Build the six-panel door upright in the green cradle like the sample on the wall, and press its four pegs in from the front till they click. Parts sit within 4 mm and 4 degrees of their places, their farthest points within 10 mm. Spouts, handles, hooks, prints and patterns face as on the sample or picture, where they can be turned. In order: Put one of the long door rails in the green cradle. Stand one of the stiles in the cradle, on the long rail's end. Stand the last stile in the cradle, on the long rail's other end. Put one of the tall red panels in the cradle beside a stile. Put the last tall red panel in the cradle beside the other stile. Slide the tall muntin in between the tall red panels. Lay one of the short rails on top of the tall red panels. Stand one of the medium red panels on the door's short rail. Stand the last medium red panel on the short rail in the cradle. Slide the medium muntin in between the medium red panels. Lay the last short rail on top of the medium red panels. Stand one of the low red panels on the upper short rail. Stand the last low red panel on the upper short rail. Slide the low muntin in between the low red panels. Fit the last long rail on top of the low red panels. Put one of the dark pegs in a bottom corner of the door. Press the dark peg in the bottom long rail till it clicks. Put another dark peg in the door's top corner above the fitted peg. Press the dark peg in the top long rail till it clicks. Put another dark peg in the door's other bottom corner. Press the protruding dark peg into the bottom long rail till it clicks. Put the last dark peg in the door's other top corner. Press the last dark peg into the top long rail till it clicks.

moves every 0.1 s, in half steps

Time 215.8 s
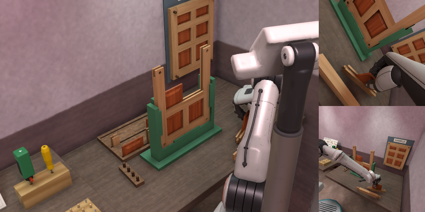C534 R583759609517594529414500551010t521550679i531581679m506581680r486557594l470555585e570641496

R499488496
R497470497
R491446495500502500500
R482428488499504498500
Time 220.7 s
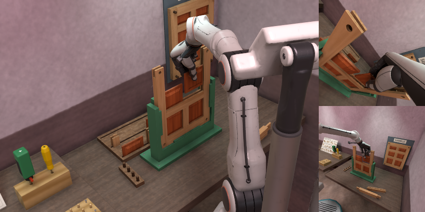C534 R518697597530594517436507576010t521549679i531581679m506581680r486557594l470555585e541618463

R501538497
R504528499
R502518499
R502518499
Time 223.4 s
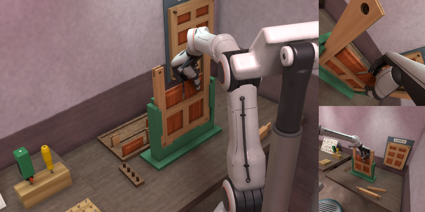C534 R519705597530594517436507576047t522532677i534600678m509600678r486557594l470555585e541618465

hold
hold
R500488500
R499470498
R496450500
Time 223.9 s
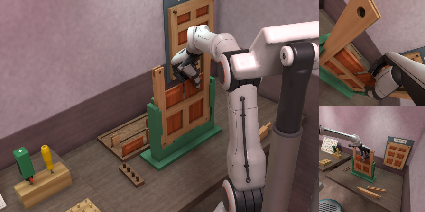C534 R519703598530594517436507576047t522532677i534600678m509600678r486557594l470555585e541618464

R487434501499500496500
R462438506496502491500
R428456513496504484500
R406486517497506482500
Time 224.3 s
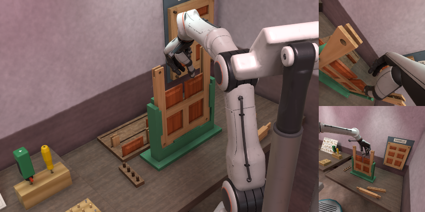C534 R511690599536592515437512577047t522532677i534600678m509600678r486557594l470555585e538620467

R398518514498506484500
R408548506499506486500
R419566497499506487500
R427578490497506488500
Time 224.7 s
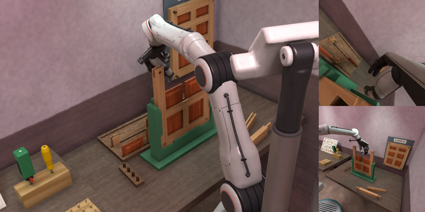C534 R493697601546588511443520579047t522532677i534600678m509600678r486557594l470555585e527626477

R437580488498506490500
R445584485502506493500
R451590480502506495500
R457592478502504495500
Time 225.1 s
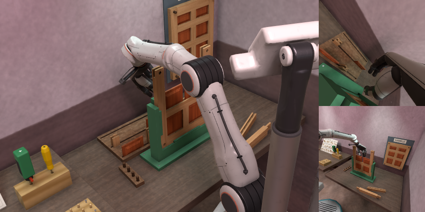C534 R480715598553584508449525582047t522532677i534600678m509600678r486557594l470555585e518632482

R466594479501504497500
R475592480503504501500
R483588483503502503500
R489568489503500503500
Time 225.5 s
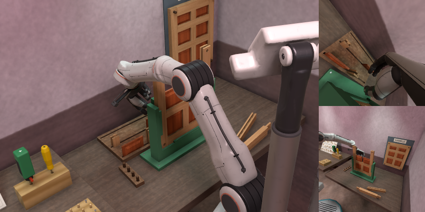C534 R473738594555583507452524584047t522532677i534600678m509600678r486557594l470555585e512636485

R495546493
R499524496
R501510497503500501500
R501504497
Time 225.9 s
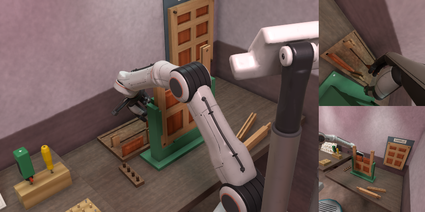C534 R472746593554583508452523585047t522532677i534600678m509600678r486557594l470555585e511638486

hold
hold
hold
R500512500498502501500t500503499i500499500
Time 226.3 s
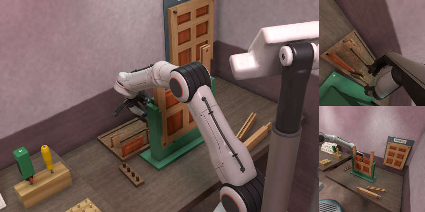C534 R472746593554584508452523585047t522532677i534600678m509600678r486557594l470555585e511638486

R500528500498504501500t500511498i499495499m500496499r500500498l501500499
R500542500t500503500i500498500m500498500r500500499l501500500
R500548500t500506499i500497499m500497499l500500499
R501552497t501516496i499491498m500492497r500501497l500501497
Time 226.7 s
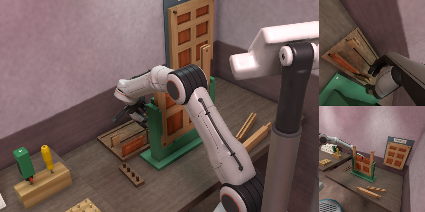C534 R472756593554584506454524585036t522539676i533596677m509597677r486557593l470556584e509641489

R501548497t500502500i500499500m500499500r500500501l500500501
R502536499t500507499i500497500m500496500r500500498l501500499
R501524497t499488502i501505501m500503502r500500502l500500502
R502510499t500491502i501503501l500500501
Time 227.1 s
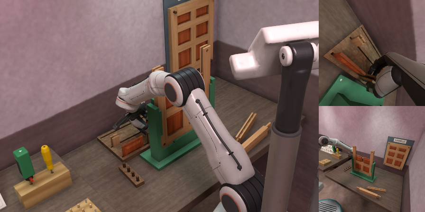C534 R472764593554584506454524585031t521542676i534595677m509594677r486557592l470556584e507645491

Rt500492502i500503501r500500502
hold
hold
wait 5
Rt501515499i497493500m497492501
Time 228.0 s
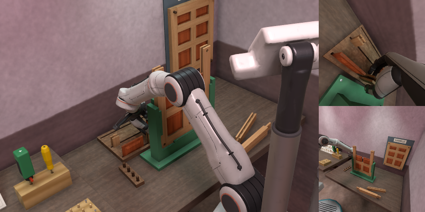C534 R472764593554584506454524585037t522537677i533596678m509596678r486557594l469556585e507645491

hold
Rt501512500i498493501m498491501
Rt501508500i499493500m499490499
Rt501514498i499493500m499489498
